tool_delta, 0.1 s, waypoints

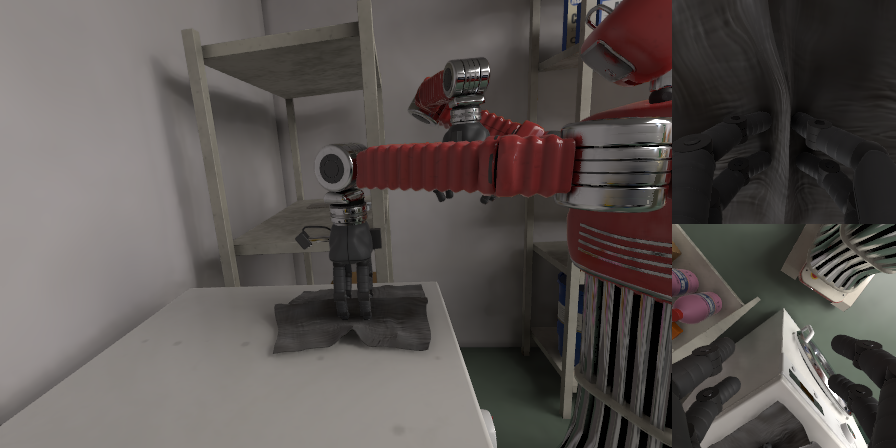R 270 123 738, 0 100 1, 72 1 -70, 76, tips 18 -46 146, 18 46 147, -18 46 147, -18 -46 147. L 10 265 540, 0 100 0, 15 0 99, 14, tips 18 12 147, 18 -18 147, -18 -18 146, -18 19 146. Camera 1130, -2 21 98, 100 9 0

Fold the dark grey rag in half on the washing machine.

R499500500500500500499t500501500i500500500m500500500r500499500 L500499502500500500488t500493500i500506500m500506500r500495500
